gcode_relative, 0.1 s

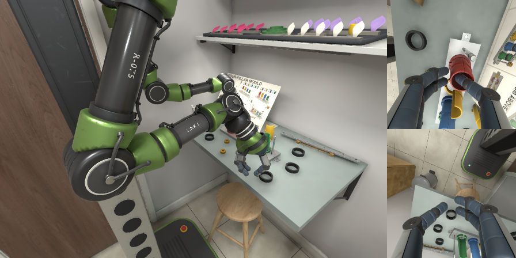R 271 -270 1037, 10 -3 -99, -46 89 -7, 13, tips 0 -16 146, 12 14 147, -12 14 147. L 548 138 962, -8 -1 -100, 99 11 -8, 12, tips 0 15 145, 12 -13 146, -12 -14 146. Base. Camera -102 -568 1484, 42 74 -52, 84 -53 -8

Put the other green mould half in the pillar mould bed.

T1 G91 G1 X0.0 Y0.0 Z0.0 A0.0 B0.0 C0.0 S12.6
T2 G91 G1 X-0.2 Y-0.1 Z2.1 A0.0 B0.0 C0.0 S12.7
